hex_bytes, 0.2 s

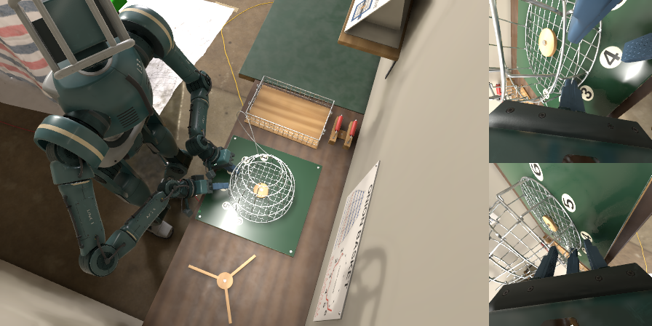R -52 1236 474, 79 55 27, -61 77 19, 51. L 2 1258 546, 65 75 -13, -74 66 12, 0. Base. Camera 1297, 3 91 42, 100 -3 0

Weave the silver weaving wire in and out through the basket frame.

800800800800800800895800800800800800800FED800800800
